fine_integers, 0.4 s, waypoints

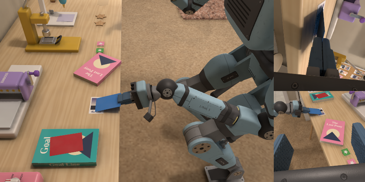R 505 -219 1056, 31 93 -20, 94 -28 19, 94. L 572 231 792, 95 0 -31, 31 0 95, 0. Camera 563 852 1434, -5 -72 -69, -100 4 4
50502,-21917,105629,-15317,-13462,-14400,9400,57228,23080,79243,14403,14357,10421,0

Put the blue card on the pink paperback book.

50504,-21915,105627,-15317,-13461,-14400,9400,57874,21790,83522,15052,14396,9786,0
